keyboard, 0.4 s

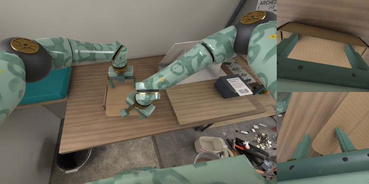R -13 512 247, -21 97 10, -79 -22 57, 59. L -81 504 405, 1 100 0, 100 -1 4, 110. Base. Head -9 54. Camera 586, 0 81 58, 100 0 0

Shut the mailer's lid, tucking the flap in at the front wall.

R> a6 f12 s6 e5 x1 L> d1 x1
